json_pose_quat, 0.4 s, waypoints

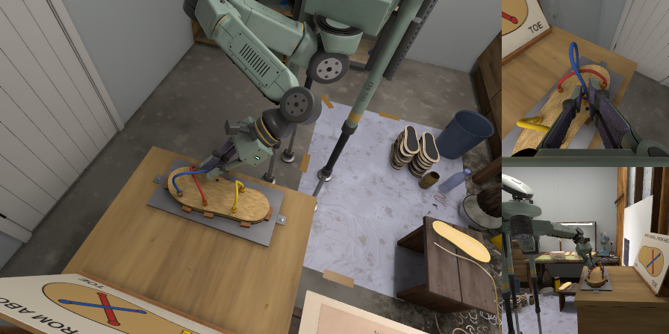R 685 -69 928, 55 -52 -66, -68 -74 2, 10. Camera 935 167 1438, -50 -27 -82, -54 84 5
{"arm": {"position": [0.685, -0.069, 0.928], "rotation": [0.157, 0.850, -0.327, 0.382], "gripper": 0.010}}

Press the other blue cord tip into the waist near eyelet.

{"arm": {"position": [0.682, -0.072, 0.919], "rotation": [0.159, 0.840, -0.334, 0.398], "gripper": 0.000}}
